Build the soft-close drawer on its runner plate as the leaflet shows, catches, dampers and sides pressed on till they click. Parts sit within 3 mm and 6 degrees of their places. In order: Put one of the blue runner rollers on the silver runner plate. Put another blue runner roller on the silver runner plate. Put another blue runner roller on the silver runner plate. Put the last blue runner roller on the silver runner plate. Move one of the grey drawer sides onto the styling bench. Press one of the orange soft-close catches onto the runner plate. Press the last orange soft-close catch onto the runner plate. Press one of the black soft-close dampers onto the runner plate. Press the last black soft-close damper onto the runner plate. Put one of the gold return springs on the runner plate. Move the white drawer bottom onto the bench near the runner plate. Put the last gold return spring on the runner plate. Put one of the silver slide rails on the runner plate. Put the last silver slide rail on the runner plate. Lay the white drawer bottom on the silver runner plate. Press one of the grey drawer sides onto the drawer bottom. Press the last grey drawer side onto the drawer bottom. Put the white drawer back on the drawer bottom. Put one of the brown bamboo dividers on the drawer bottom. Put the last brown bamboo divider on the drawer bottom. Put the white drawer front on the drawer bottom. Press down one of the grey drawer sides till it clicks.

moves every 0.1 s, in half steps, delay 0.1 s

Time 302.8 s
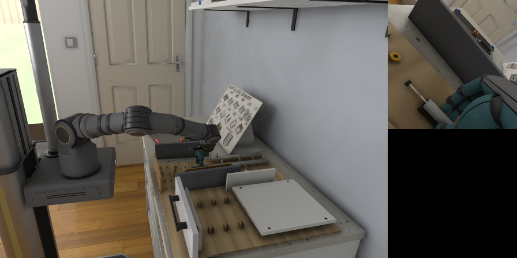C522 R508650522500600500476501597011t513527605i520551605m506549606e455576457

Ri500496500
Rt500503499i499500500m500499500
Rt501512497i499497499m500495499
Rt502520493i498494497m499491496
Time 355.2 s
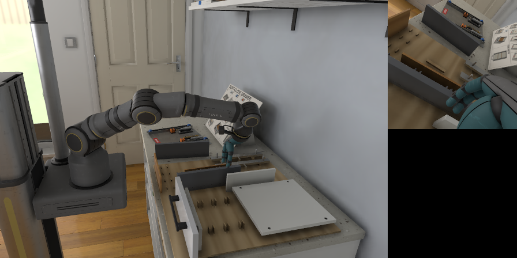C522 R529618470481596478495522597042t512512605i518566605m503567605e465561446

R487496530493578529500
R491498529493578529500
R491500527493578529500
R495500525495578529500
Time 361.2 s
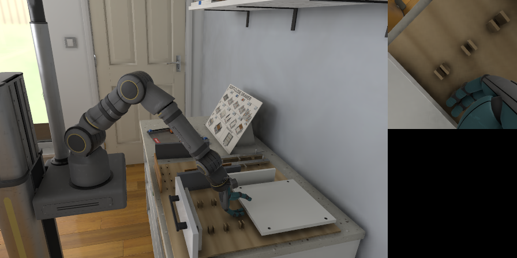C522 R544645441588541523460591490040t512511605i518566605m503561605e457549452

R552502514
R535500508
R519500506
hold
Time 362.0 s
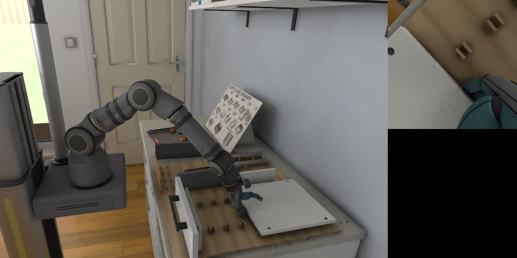C522 R553646444588541523460591490040t512511605i518566605m503561605e462554455

R496492498506500477500t500505500m500495500
R494492499505500475500t500505500i500501500m500499500
R494494499505500475500t500505500m500500499
R492494499505500475500t500505500m500500499
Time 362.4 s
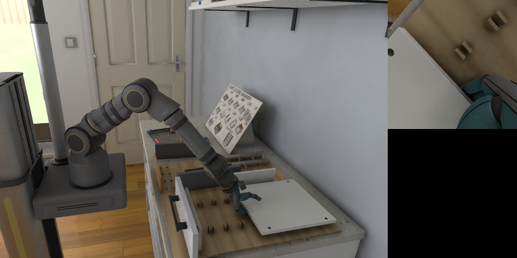C522 R553645444592530523471595493032t512517605i518563605m503560606e460553449

R490502501507498477500t500505500
R492496499507498475500t500505500
R494496501507498477500t500505500
R498486498507500473500t500504500e435602350
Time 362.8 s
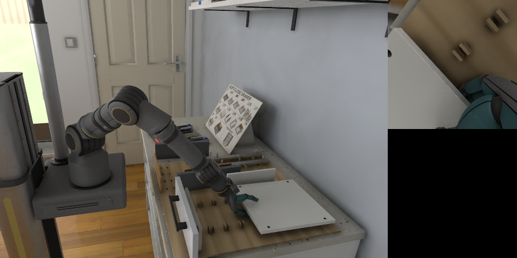C522 R551645444595519525482598495026t513522605i518565605m504557605e455556432

R502482498509500471500t500504500e435614368
R504478496509502471500t500504500e437614390
R503480494507502477500t500504500e454586429
Rt500504500m500499500
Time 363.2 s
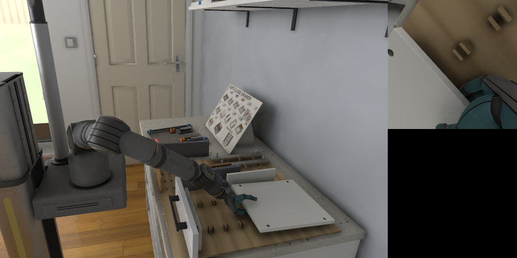C522 R551643444597505525495600499024t513527605i518565605m503562606e446570412

R502492498t500504500
Rt500504500
R500498502500500498500t500504500m500498499
Rt500504500
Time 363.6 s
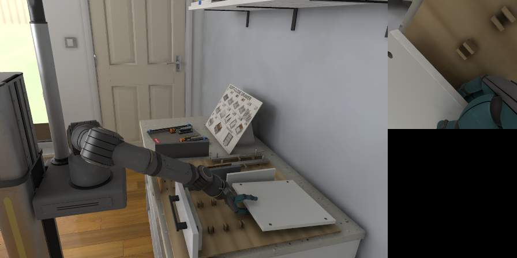C522 R551641443597501524499600500020t513531605i518565605m503563606e443576408

Rt500504500
Rt500502499i500499500
R500500500t501510495i499492499m500494498
Rt502519490i499486497m500490497
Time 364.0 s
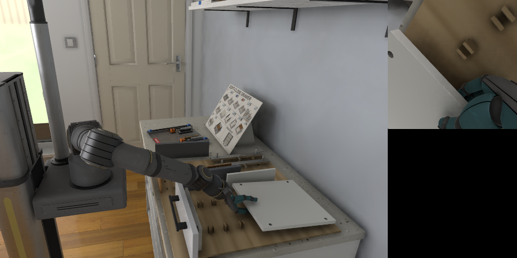C522 R551641443597500524500600500017t513535604i518565605m503564606e443577407

Rt503524486i499481495m501488496
Rt503519489
hold
R500498500i500485496m500490497
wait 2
R504478502
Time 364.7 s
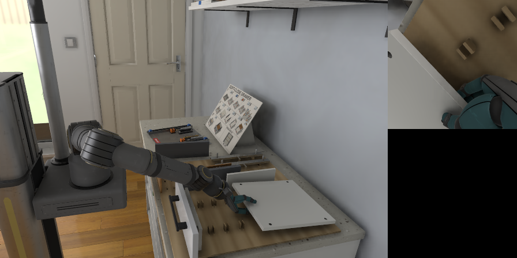C522 R551641443597500524500600500007t514541601i518561605m503561605e443577407

R506456503
R511436505502500496500
R513426505503500492500
R511426505504500483500
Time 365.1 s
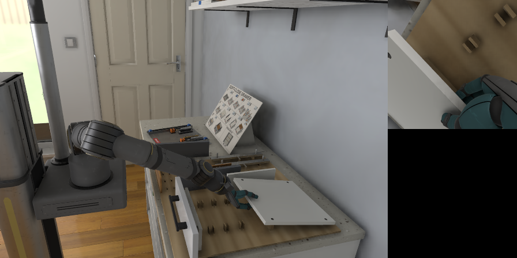C522 R552635444597500524500600500008t514541602i518561604m503561605e443572409

R510434503506500477500
R508442503507498471500
R508446499508500467500t502522487i499487497m500492498
R506450499510500465500
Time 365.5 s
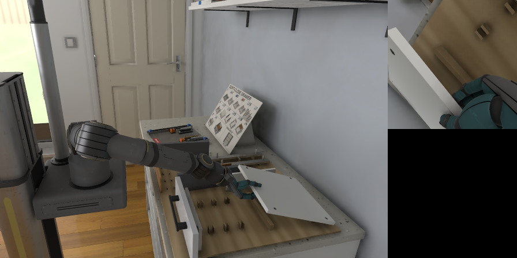C522 R554625445596489525510599502009t514539603i518560604m504561604e440572407

R506450499510500465500
R506450499510500465500
R506450499508500465500
R504448500508500467500
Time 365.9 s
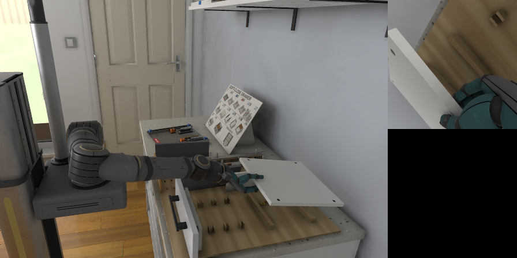C522 R555618444593472524527596507009t514539603i517560604m503561604e435585402

R504448500507500471500
R502460500506500477500
hold
R500488500
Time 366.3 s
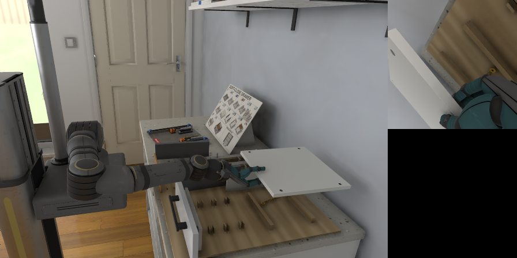C522 R555610444589460523539592510009t514539603i517560604m503561604e433595400

hold
hold
hold
hold
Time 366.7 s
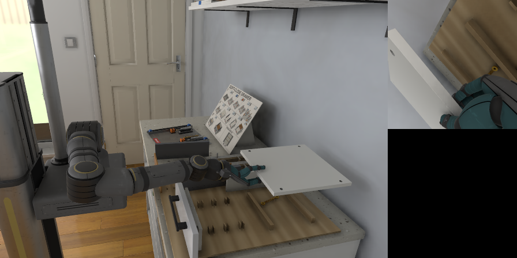C522 R555610444588458522540591510009t514539603i517560604m503561604e432597400

hold
R500496502
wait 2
R500496502 B500501500
B498504500
B496509500
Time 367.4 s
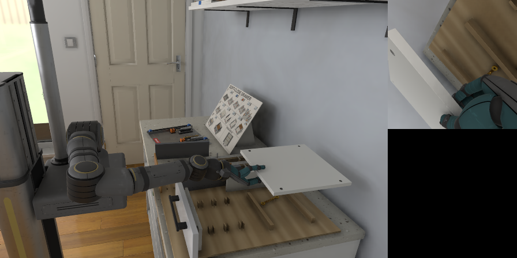C522 R555610445588458522540591510009t514539603i517560604m503561604e432597400

B494515500
Rt501523486 B492521500
R500498502502500496500 B490525500
B488530500
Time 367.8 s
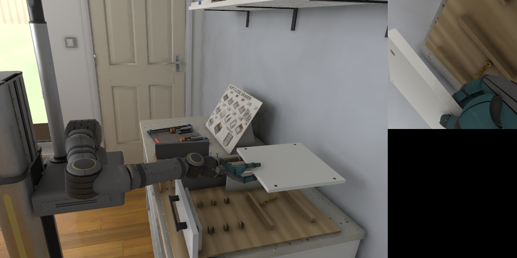C522 R551610449588459522540591510009t514539603i517560604m503561604e429597405

B486535500
B484540500
B483544500
B481548500
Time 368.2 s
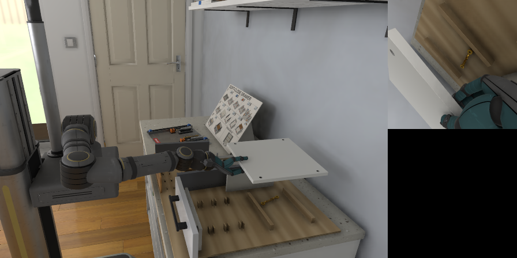C522 R542610462588458522540591511009t513539602i517560604m503561604e420597418

B480551501
R498494502 B478555501
B477558500
B476562500
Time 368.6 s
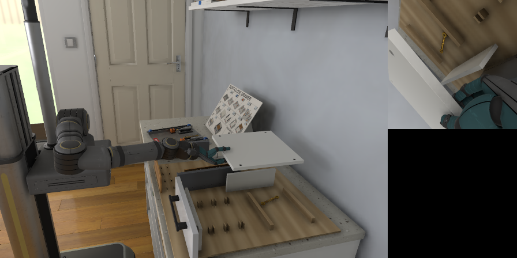C522 R529610480588458522540591511009t513539602i517560604m503561604e407597436

R500496502502500496500 B475564500
B473567500
B472568500
B472570500
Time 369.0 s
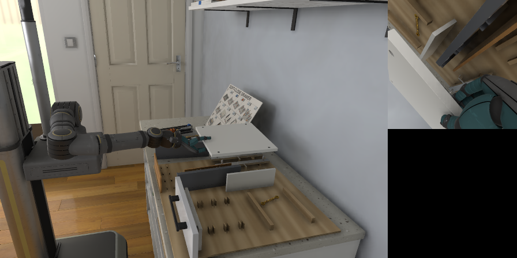C522 R513610504588458522541591511009t513539602i517560604m503561604e390597459

B472571500
B472572501
B472572501
B471572500
